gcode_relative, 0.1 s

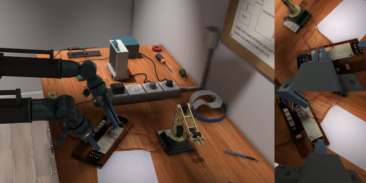R 793 -231 817, 46 13 -88, 29 -96 1, 0. L 896 -132 829, 39 -40 -83, -76 -64 -5, 7. Camera 584 -1073 1619, 32 78 -54, 94 -32 9

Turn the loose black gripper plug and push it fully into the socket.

T1 G91 G1 X-0.3 Y0.2 Z-2.2 A-0.5 B1.3 C0.0 S2.4
T2 G91 G1 X-1.0 Y0.0 Z-0.9 A0.3 B0.4 C-0.3 S0.0
